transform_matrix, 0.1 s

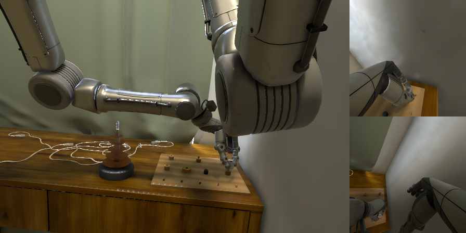R 562 13 370, 0 0 -100, 100 0 0, 104, tips 9 -10 133, 25 112 135, 7 113 135, -11 113 131. L 593 39 84, -5 -37 -93, -98 20 -3, 4, tips 16 -37 134, 17 -65 135, 7 -49 68, -11 -46 60. Camera 26 -244 323, 72 67 -18, 68 -73 7
right matrix: 0.000 1.000 -0.002 0.562 1.000 0.000 -0.001 0.013 -0.001 -0.002 -1.000 0.370; gripper: 0.104; thumb: 0.009 -0.010 0.133; index: 0.025 0.112 0.135; middle: 0.007 0.113 0.135; ring: -0.011 0.113 0.131
left matrix: -0.193 -0.980 -0.050 0.593 -0.908 0.197 -0.369 0.039 0.372 -0.026 -0.928 0.084; gripper: 0.004; thumb: 0.016 -0.037 0.134; index: 0.017 -0.065 0.135; middle: 0.007 -0.049 0.068; ring: -0.011 -0.046 0.060

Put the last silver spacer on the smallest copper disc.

right matrix: 0.000 1.000 -0.001 0.562 1.000 0.000 -0.001 0.013 -0.001 -0.001 -1.000 0.370
left matrix: -0.323 -0.940 -0.110 0.573 -0.872 0.340 -0.352 0.069 0.368 -0.018 -0.929 0.116; gripper: 0.000; thumb: 0.017 -0.050 0.130; index: 0.019 -0.052 0.131; middle: 0.007 -0.049 0.067; ring: -0.011 -0.047 0.060
